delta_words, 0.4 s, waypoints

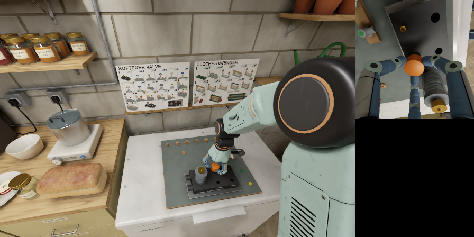R 180 599 376, 0 100 0, -59 0 -81, 34, tips 0 -26 146, 21 12 146, -22 12 146. Base. Camera 704, 0 63 78, 100 0 0

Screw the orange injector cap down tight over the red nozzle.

R up 7 near 1 close 15t500504498i495497498m506497498 B500500500
